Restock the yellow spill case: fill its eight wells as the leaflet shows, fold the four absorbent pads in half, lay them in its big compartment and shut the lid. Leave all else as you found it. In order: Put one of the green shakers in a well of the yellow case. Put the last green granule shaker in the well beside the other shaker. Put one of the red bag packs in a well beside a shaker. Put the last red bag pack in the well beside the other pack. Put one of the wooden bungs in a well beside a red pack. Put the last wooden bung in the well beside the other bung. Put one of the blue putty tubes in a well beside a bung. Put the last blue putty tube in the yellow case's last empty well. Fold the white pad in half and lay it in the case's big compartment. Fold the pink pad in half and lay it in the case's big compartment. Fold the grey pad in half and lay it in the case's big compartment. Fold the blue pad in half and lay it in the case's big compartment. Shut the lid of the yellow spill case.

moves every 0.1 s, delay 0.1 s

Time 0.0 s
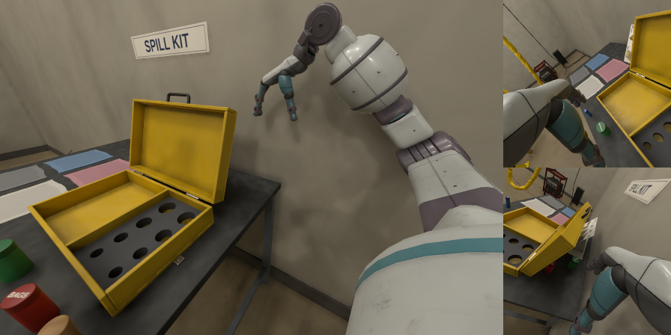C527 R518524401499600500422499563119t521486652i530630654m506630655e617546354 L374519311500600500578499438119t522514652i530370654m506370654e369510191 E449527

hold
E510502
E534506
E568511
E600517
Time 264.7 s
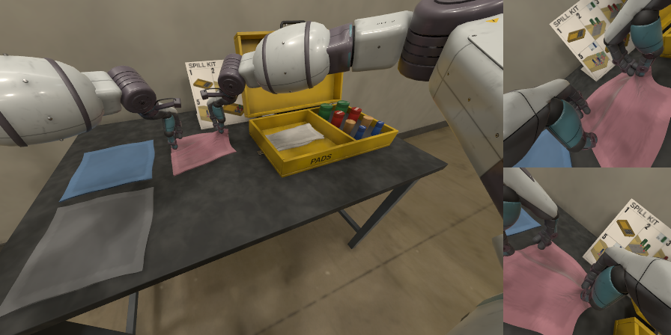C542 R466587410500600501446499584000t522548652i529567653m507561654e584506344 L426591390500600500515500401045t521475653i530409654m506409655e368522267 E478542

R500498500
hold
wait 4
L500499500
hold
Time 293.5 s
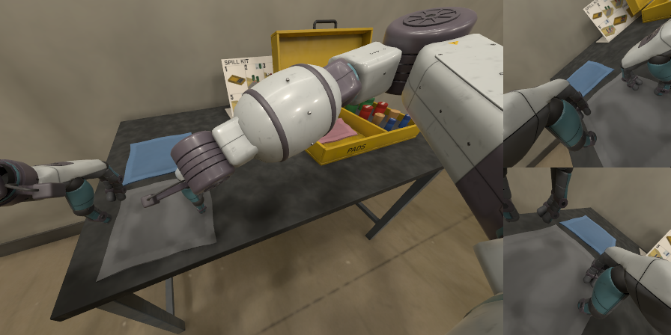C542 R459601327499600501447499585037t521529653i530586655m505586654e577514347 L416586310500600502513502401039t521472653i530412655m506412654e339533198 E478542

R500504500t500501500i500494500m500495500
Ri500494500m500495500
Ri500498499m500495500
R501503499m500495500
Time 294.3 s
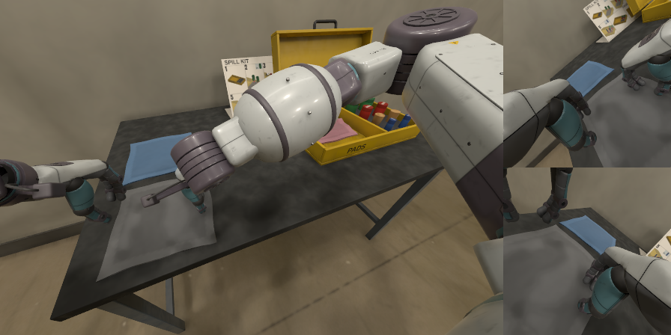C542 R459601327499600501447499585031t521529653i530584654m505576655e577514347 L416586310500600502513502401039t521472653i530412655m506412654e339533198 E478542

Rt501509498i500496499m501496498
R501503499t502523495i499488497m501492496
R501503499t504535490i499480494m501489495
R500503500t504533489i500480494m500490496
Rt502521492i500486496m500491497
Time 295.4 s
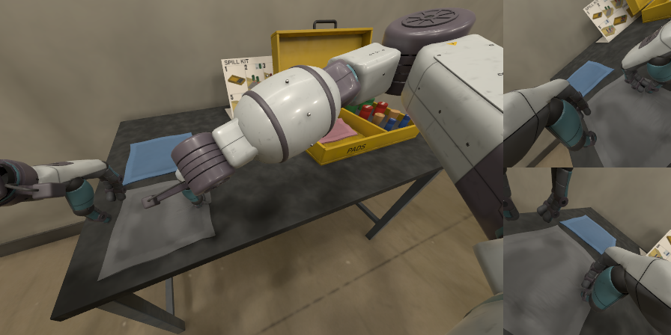C542 R459602328499600501447499585000t524550650i530570653m506564653e577514347 L416586310500600502513502401039t521472653i530412655m506412654e339533198 E478542

Rm501489495
Rt502525489i499482493
Rm500488495
hold
Rt502526489
Rt502527489i499482492m502489495
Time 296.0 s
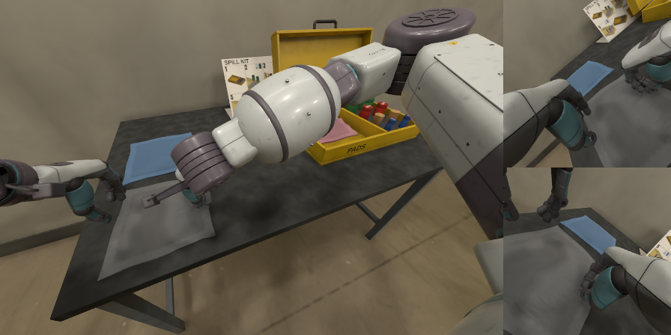C542 R459601328499600501447499585000t523550651i530569653m505562653e577514347 L416586310500600502513502401039t521472653i530412655m506412654e339533198 E478542

R500503499i499481492
Rt502527488m502488495
hold
Rt502527488
hold
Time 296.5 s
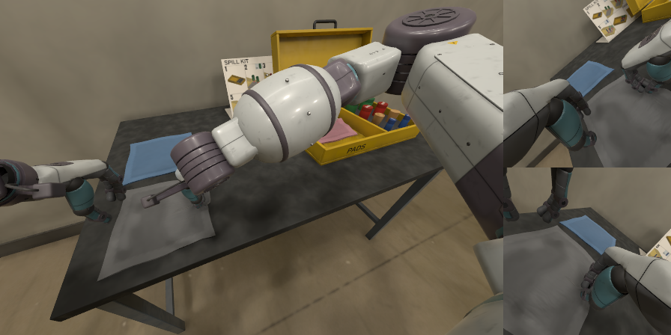C542 R459601328499600501447499585000t524550651i531569654m507563655e576514347 L416586310500600502513502401039t521472653i530412655m506412654e339533198 E478542

Rt502528487i498480491
Rm500487493
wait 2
Ri502480492
R501503500
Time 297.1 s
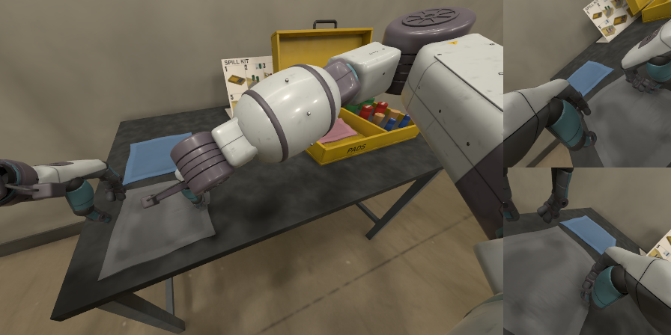C542 R459601327499600501447499585000t523550651i527569653m508562654e576514347 L416586310500600502513502401039t521472653i530412655m506412654e339533198 E478542

R501501500
R500499500t502529487
R500496499
R500493499
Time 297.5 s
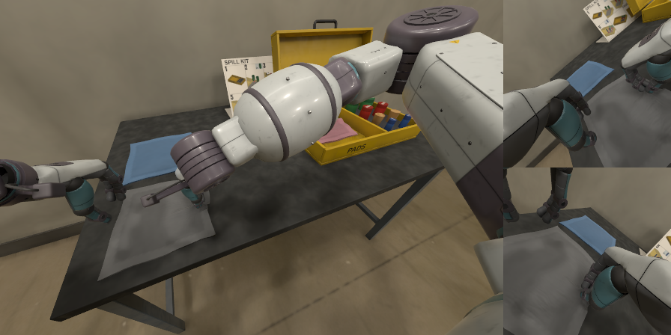C542 R459601327499600501447499585000t524549652i529568654m508562655e577513347 L416586310500600502513502401039t521472653i530412655m506412654e339533198 E478542

R500491500
R500491501
R499491500
R499491500
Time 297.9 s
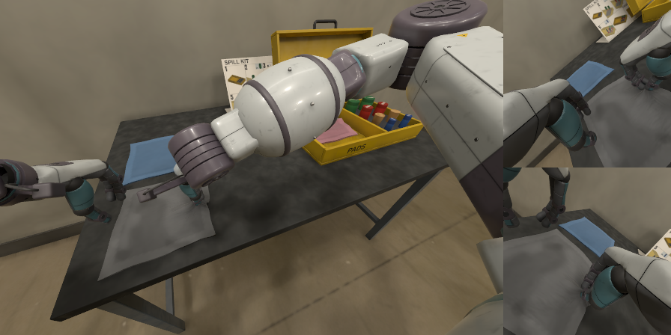C542 R459597327499600501447499585000t524549652i529568654m508562655e577511346 L416586310500600502513502401039t521472653i530412655m506412654e339533198 E478542

R499489500
R499487500
R499486500
R499487499e501493498
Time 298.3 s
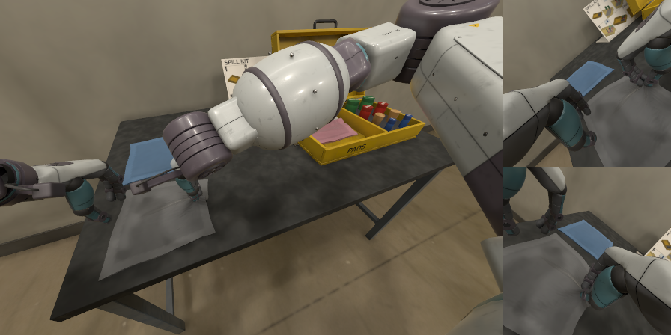C542 R459592327499600501447499585000t524549652i529568654m508562655e578508346 L416586310500600502513502401039t521472653i530412655m506412654e339533198 E478542

R498487500e499495498
R498487500e499495498
R499490500
R500493500
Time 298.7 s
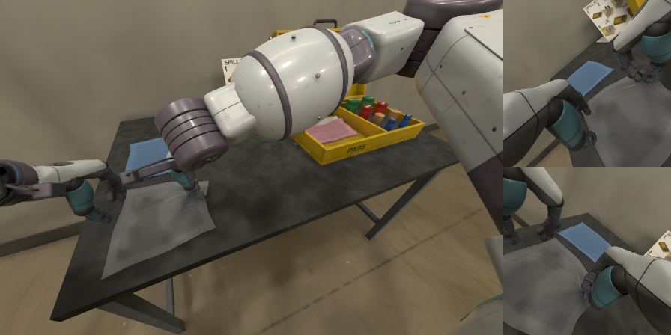C542 R458587327499600501447499585000t524549652i529568654m508562655e578505345 L416586310500600502513502401039t521472653i530412655m506412654e339533198 E478542

R500497500
hold
hold
R500499500 L501504501
R500497500 L502509502
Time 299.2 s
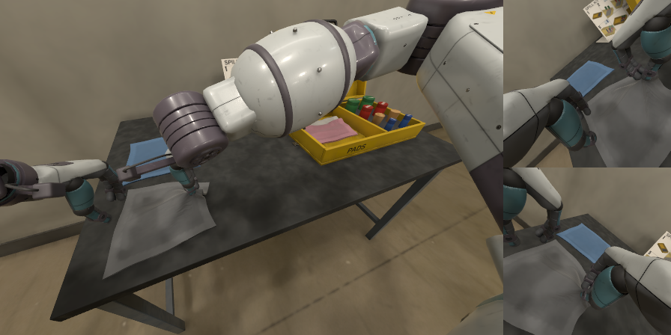C542 R458586327499600501447499585000t524549652i529568654m508562655e578504344 L416586310500600502513502401039t521472653i530412655m506412654e339533198 E478542

R499495500 L503513503500499500500
R499495500 L504514503
R499494500 L504514503500499500500
R499494499 L503514502500499500500
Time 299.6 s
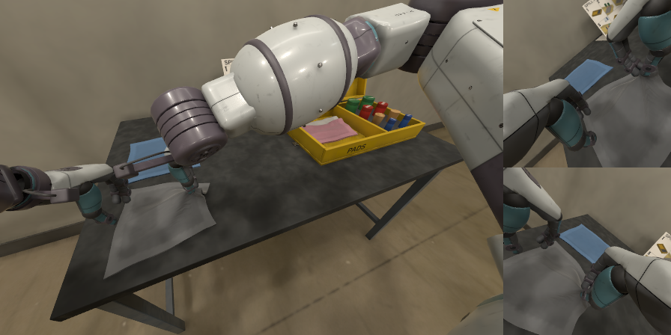C542 R458584327499600501447499585000t524549652i529568654m508562655e578503344 L417590311500600502514502401039t521472653i530412655m506412654e339535201 E478542

R499494499 L502512502
R500495500 L501510501
R500495500 L501509500
R499496500 L501507500
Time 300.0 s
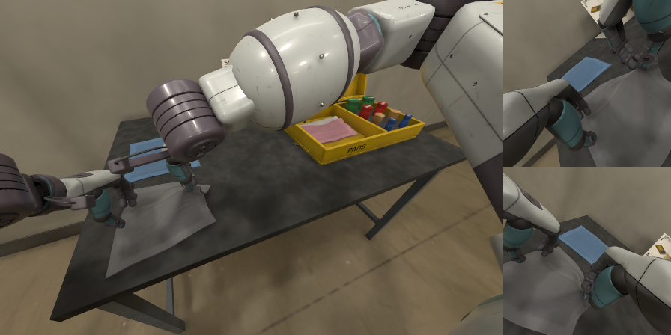C542 R458582327499600501447499585000t524549652i529568654m508562655e578501344 L418595312500600502515502401039t521472653i530412655m506412654e340537203 E478542

hold
R500500500
hold
hold
L500503500
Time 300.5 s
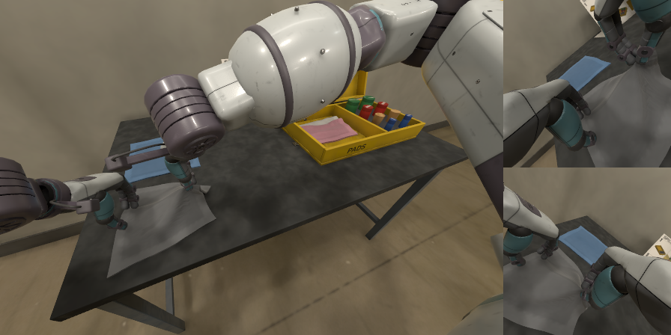C542 R457581327499600501447499585000t524549652i529568654m508562655e578501343 L418597312500600502515502401039t521472653i530412655m506412654e340538203 E478542

L500506500
L501509500e500500501
L501509500
L501508501
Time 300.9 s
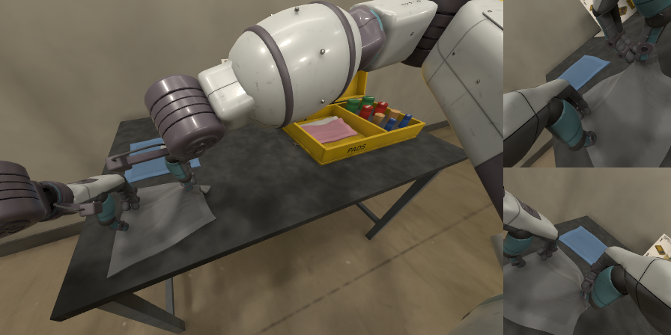C542 R457581327499600501447499585000t524549652i529568654m508562655e578501343 L418600312500600502515502401039t521472653i530412655m506412654e340539203 E478542

L501507501
L500504500
hold
hold
